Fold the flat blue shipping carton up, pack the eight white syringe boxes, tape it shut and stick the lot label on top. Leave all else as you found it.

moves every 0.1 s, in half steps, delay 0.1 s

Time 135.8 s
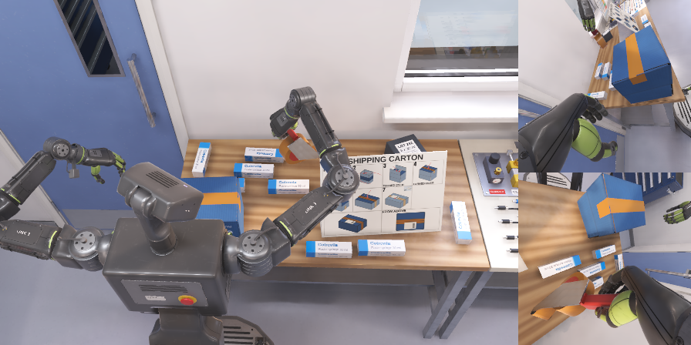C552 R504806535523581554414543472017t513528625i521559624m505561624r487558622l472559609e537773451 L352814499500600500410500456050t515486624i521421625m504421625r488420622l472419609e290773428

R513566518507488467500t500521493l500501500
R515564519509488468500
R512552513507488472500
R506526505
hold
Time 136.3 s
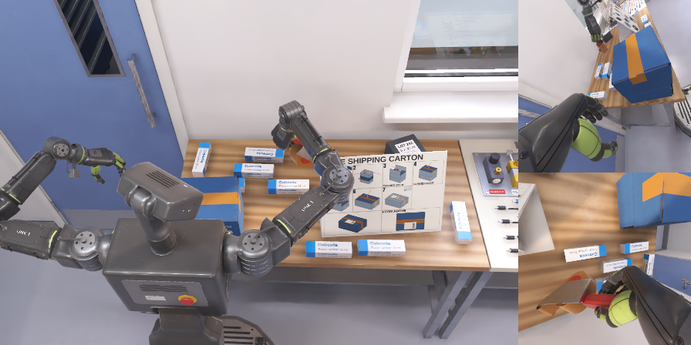C552 R508822540537569562433566467017t514528625i521559624m505561624r487558622l473560609e535778453 L352814499500600500410500456050t515486624i521421625m504421625r488420622l472419609e290773428

Rt498522493i499489496l500499500
hold
R500494497500500497500
R500496497
R495510496505504496500
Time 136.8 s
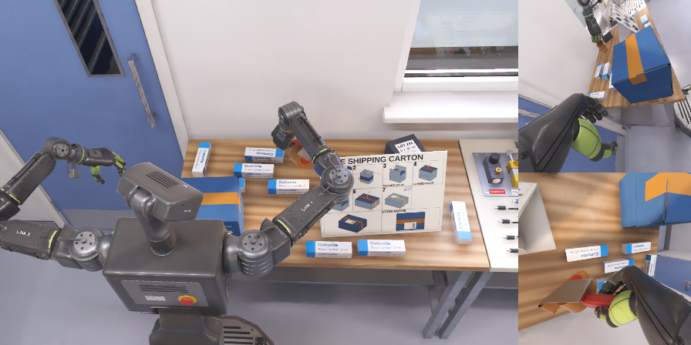C552 R508823540537569562433566467017t514528625i521559624m505561624r487558622l473559609e535778454 L352814499500600500410500456050t515486624i521421625m504421625r488420622l472419609e290773428

R489528496506506495500
R486538495507506492500
R486540495507506492500t497521493l500501500e495514504
R489536496505506494500e495508504
R491530494506506495500
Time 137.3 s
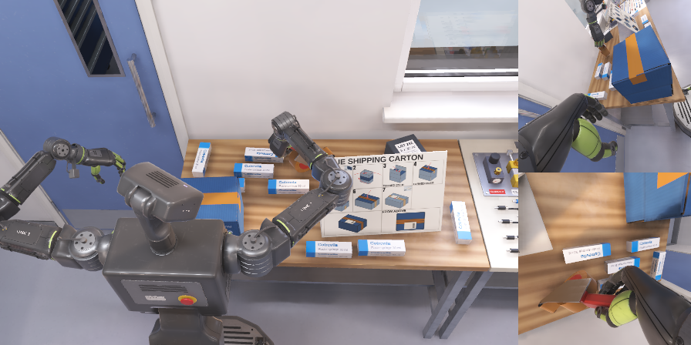C552 R506832540544564563434571474017t513528625i521559624m505561624r487558622l473560609e534781454 L352814499500600500410500456050t515486624i521421625m504421625r488420622l472419609e290773428

R492524496505504496500
R498522497
R499518498
R499516496
R499510496
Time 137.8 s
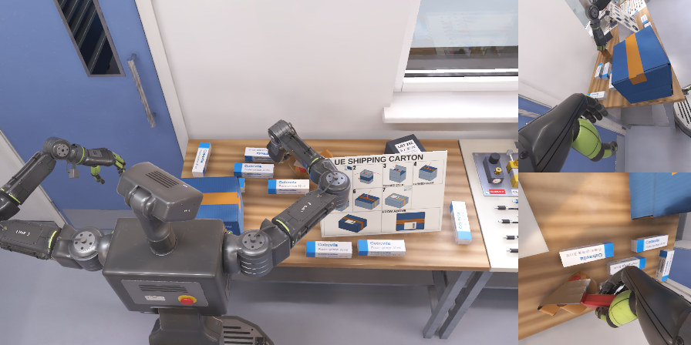C552 R504838540547562563435573477017t512528625i521559624m505561624r487558622l473560609e534784454 L352814499500600500410500456050t515486624i521421625m504421625r488420622l472419609e290773428

R503508498t500523492l500499500
hold
hold
R506508498t501522493m500494498
Rt500509498i500496499m500498499
Rt500499500i500501500m500501500r500501500l500501500
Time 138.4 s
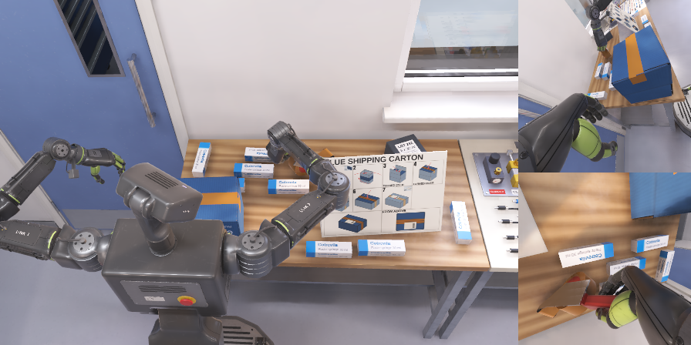C552 R504839540547561564435573477017t511527624i521557623m505560623r487558622l473559609e533784454 L351814499500600500410500456050t515486624i521421625m504421625r488420622l472419609e290773428

Rt500498500i500503500m500503500r500503500l500503500
Rt500497500i500506501m500505501r500505500l500506500
Rt502488499i500517501m500515501r500519500l499514501
Rt504488499i500515501m500513501l500513501
Rt504493500i500511501m500510501l501512500
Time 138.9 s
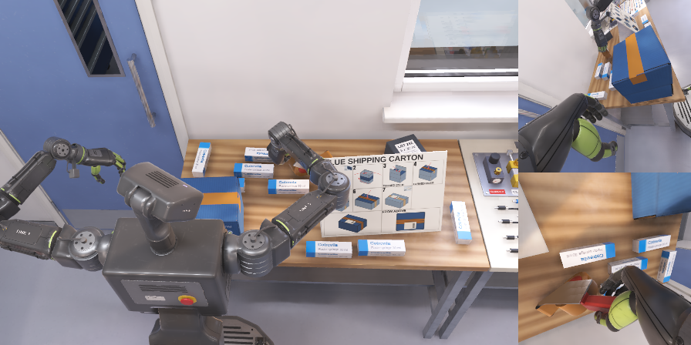C552 R505840540547562563435573477037t512518624i521570624m505571624r487571622l472570610e533785454 L352814499500600500410500456050t515486624i521421625m504421625r488420622l472419609e290773428

Rt502500500l500507499
hold
Rt500502500i500501500
Rl500501500
R499496498t500501500
R490480493496504491500
R478462484490508480500
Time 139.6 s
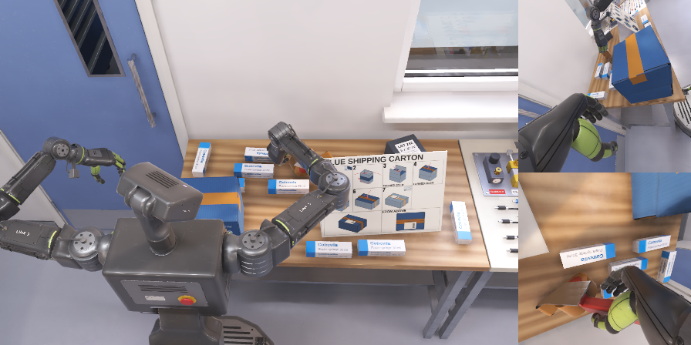C552 R505840540547562563435573477047t515516624i521577625m505577625r487578622l472580609e533785454 L351814499500600500410500456050t515486624i521421625m504421625r488420622l472419609e290773428

R472456483486512478500
R475460487481516479500
R485474494476524485500
R493488500470534493500
R498496507466538495500
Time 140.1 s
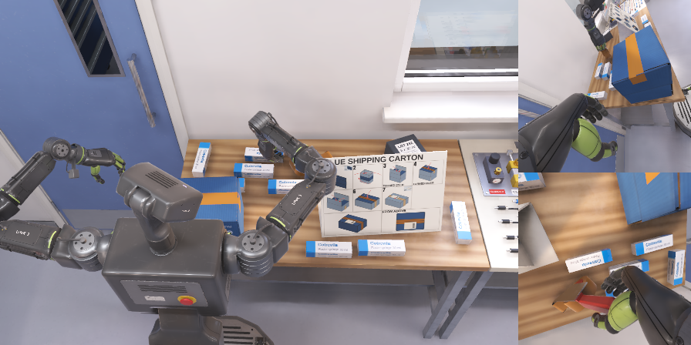C552 R499831537565561546445579473046t515516624i521577625m505577625r487578622l472580609e523779464 L351814499500600500410500456050t515486624i521421625m504421625r488420622l472419609e290773428

R498496507468538497500
R500496503479526499500
R502496499492510499500
R504498495
hold
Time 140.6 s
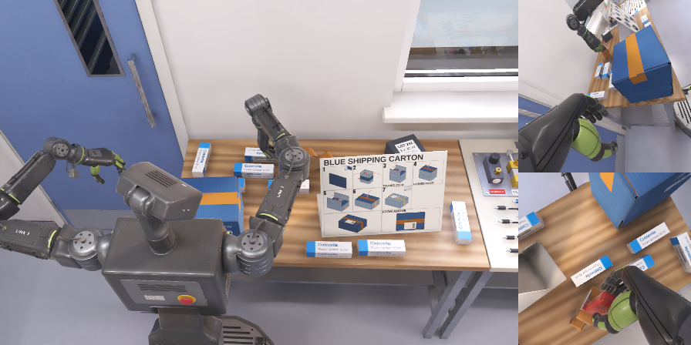C552 R499831537574566513439574470046t515516624i521577625m505577625r487578622l472580609e506778473 L351814499500600500410500456050t515486624i521421625m504421625r488420622l472419609e290773428

hold
hold
R502500499
R506500498
hold
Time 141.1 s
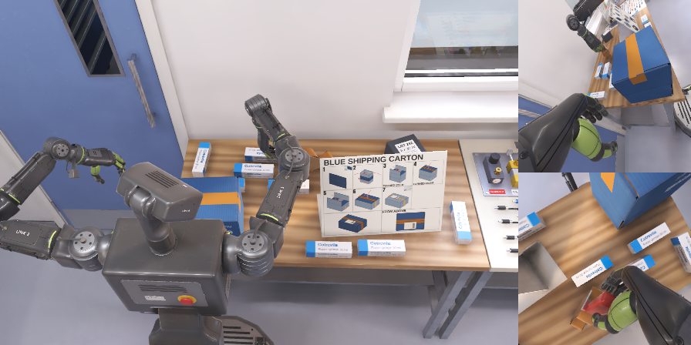C552 R499831537574566513440574470046t515516624i521577625m505577625r487578622l472580609e506778473 L351814499500600500410500456050t515486624i521421625m504421625r488420622l472419609e290773428

hold
hold
hold
R510502503498504501500t500505500i500496500m499496500r500495500l500496500
R519508505496506501500
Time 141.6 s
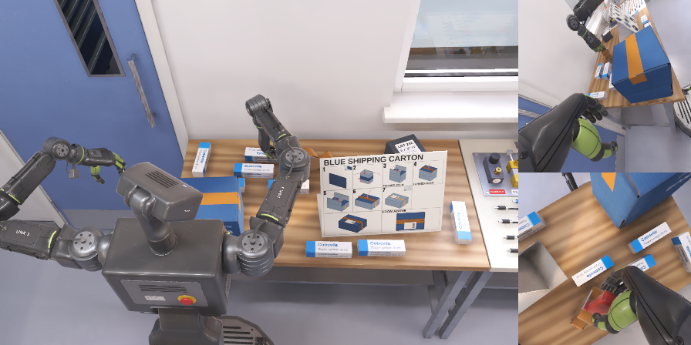C552 R500831537574566513439574470046t515516624i521577625m505577625r487578622l472580609e506779473 L351814499500600500410500456050t515486624i521421625m504421625r488420622l472419609e290773428

R521512504496506501500t500501500i500499500m500499500l500496500
R520514503t501510499i500495500m500498500
R518514504500500503500t500502500i500498500m500499500
R515514503500500503500t501511498i500494499m500496499
R508508501t499497500i500501500m500500501
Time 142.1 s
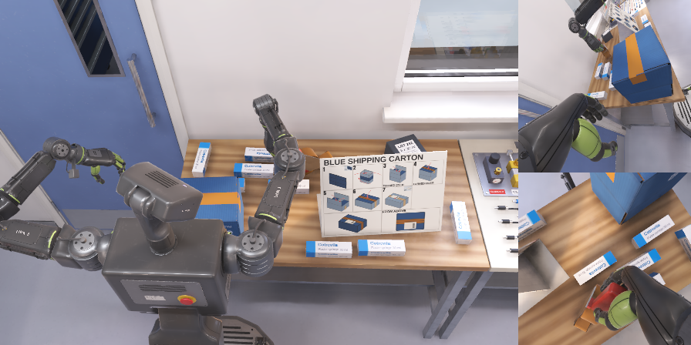C552 R505835539573568508437572470033t516524624i521571625m504572625r487573622l473575609e503780474 L351814499500600500410500456050t515486624i521421625m504421625r488420622l472419609e290773428

Rm500500501
hold
hold
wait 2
R502496496
hold
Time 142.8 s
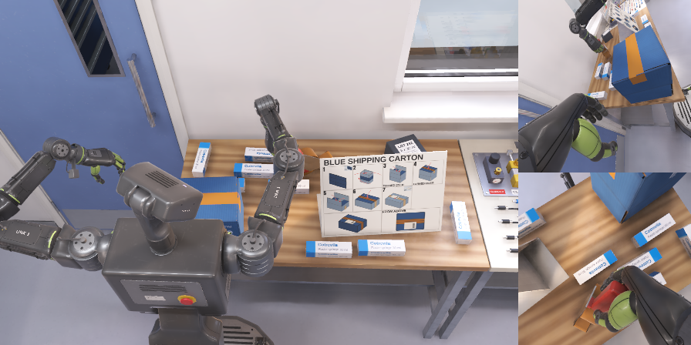C552 R505836539573568508437572470035t515522624i521572625m504572626r487573622l473575609e502781474 L351814499500600500410500456050t515486624i521421625m504421625r488420622l472419609e290773428

hold
R502498496
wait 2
Rt500511500i500489500m500488499r500488499l500489500
hold
Rt500510500i500493500m500494499r500494500l500490500
Rt500498501i500499500r500494500l500494500
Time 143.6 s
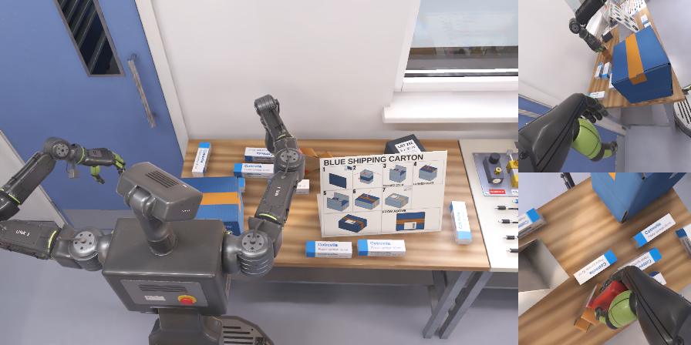C552 R505836539573568508437572470020t515529624i521564625m504564626r487564621l472567610e502781474 L351814499500600500410500456050t515486624i521421625m504421625r488420622l472419609e290773428

Rt502514495i500492497m500495498
Rt504530487i499483493m501490496r501495498
Rt506541478i499477490m501487494r501493497
hold
Ri499476490m500486494r501494498l500498500
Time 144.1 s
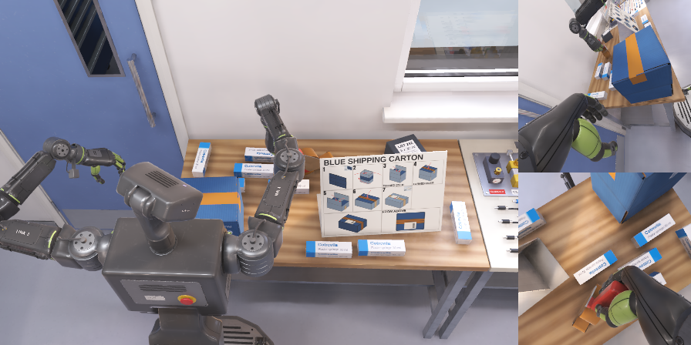C552 R505836539573568508437572470016t516532623i521563625m504563625r487561621l472561610e502781474 L351814499500600500410500456050t515486624i521421625m504421625r488420622l472419609e290773428

Rt504538480m500486495
R502486496t503536481i499477491m501487495
R502468496t503533484i501478492m501488496r501496499
R504454499503502500500t502529487i502481494m501489496
R509452498505508504500t501526489i502483494m501490496
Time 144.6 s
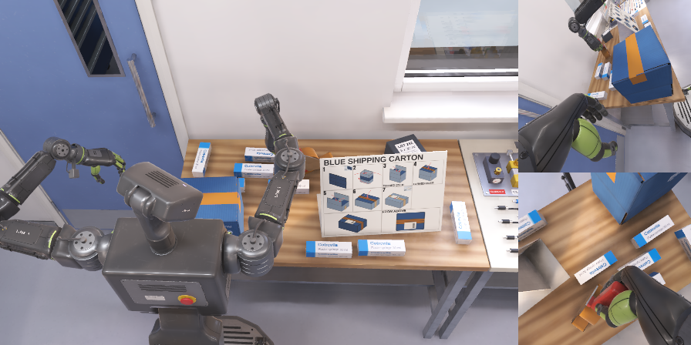C552 R505833539573568508437571470016t516532623i518564625m504563625r487560621l472559610e503780474 L351814499500600500410500456050t515486624i521421625m504421625r488420622l472419609e290773428

R516452501508516507500t500523491i500484495m501491496
R524450502512522509500t500521492i500486495r500497499
R528452504514526509500t499519493i499487496m500492497
R531454504514528509500t499518493
R530454503516526511500t500521493e518474491
